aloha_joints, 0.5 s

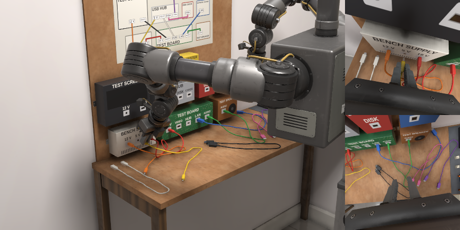R joints 124 36 -119 136 -68 -1 11, 447 -251 215, 26 -3 -97, -9 -100 0, 26. L joints 97 19 -124 97 -42 -30 -28, 644 138 73, 57 -10 -81, -18 -98 0, 10. Torso joints 727. Base. Camera -486 1358 780, 59 -73 -35, -78 -63 -2
[1.694, 0.338, -2.165, 1.701, -0.738, -0.520, -0.481, 0.09, 2.162, 0.623, -2.076, 2.379, -1.193, -0.026, 0.198, 0.23, 0.727, 0.000, 0.000, 0.000]

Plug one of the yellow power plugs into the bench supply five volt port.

[1.685, 0.333, -2.166, 1.677, -0.724, -0.510, -0.498, 0.05, 2.161, 0.624, -2.077, 2.378, -1.193, -0.026, 0.196, 0.23, 0.727, 0.000, 0.000, 0.000]
